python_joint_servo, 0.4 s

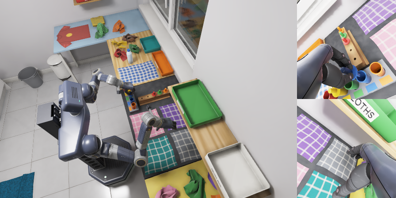R joints 22 75 -29 90 34 -115 24, 558 -193 273, 0 0 -100, 100 0 0, 96, tips 15 -12 123, 21 106 124, 4 106 125, -13 107 122, -28 104 102. L joints 67 77 -62 130 65 -98 50, 400 232 181, 0 1 -100, -100 0 0, 8, tips 15 -34 124, 23 -55 126, 6 -58 126, -10 -43 56, -22 -41 51. Torso joints 480. Base. Camera 361 -652 1338, 12 56 -82, 95 -29 -6
right.servo_j([0.386, 1.304, -0.514, 1.570, 0.592, -2.015, 0.421])
right.gripper.move(0.096)
right.move_thumb(0.015, -0.012, 0.123)
right.move_index(0.021, 0.106, 0.124)
right.move_middle(0.004, 0.106, 0.125)
right.move_ring(-0.013, 0.107, 0.122)
right.move_little(-0.028, 0.104, 0.102)
left.servo_j([1.177, 1.340, -1.082, 2.268, 1.138, -1.719, 0.875])
left.gripper.move(0.008)
left.move_thumb(0.015, -0.034, 0.124)
left.move_index(0.023, -0.055, 0.126)
left.move_middle(0.006, -0.058, 0.126)
left.move_ring(-0.010, -0.043, 0.056)
left.move_little(-0.022, -0.041, 0.051)
torso.move(0.480)
base.move(0.000, 0.000, 0.000)

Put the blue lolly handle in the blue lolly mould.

right.servo_j([0.386, 1.303, -0.514, 1.571, 0.592, -2.016, 0.421])
left.servo_j([1.214, 1.263, -1.173, 2.286, 1.049, -1.672, 0.851])
left.gripper.move(0.000)
left.move_thumb(0.015, -0.040, 0.123)
left.move_index(0.023, -0.052, 0.124)
left.move_middle(0.006, -0.054, 0.124)
left.move_ring(-0.010, -0.043, 0.057)
left.move_little(-0.022, -0.042, 0.052)
